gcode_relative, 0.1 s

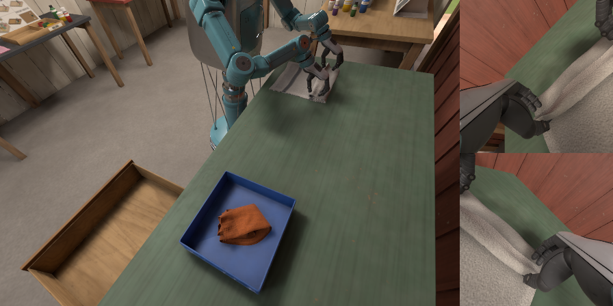R 517 -109 830, 0 0 -100, 100 0 0, 32, tips 15 23 124, 21 71 125, 4 68 125. L 516 117 830, 0 0 -100, -100 0 0, 32, tips 15 -23 124, 21 -70 126, 4 -70 125. Base. Camera 657 -988 1437, -39 50 -77, 85 51 -10

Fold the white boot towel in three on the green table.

T1 G91 G1 X0.6 Y-0.4 Z0.1 A0.0 B0.0 C0.0 S35.5
T1 M100 (thumb) -0.1 1.4 -0.2
T2 G91 G1 X1.6 Y0.1 Z-0.1 A0.0 B0.0 C0.0 S35.6
T2 M100 (thumb) -0.3 -1.2 0.2
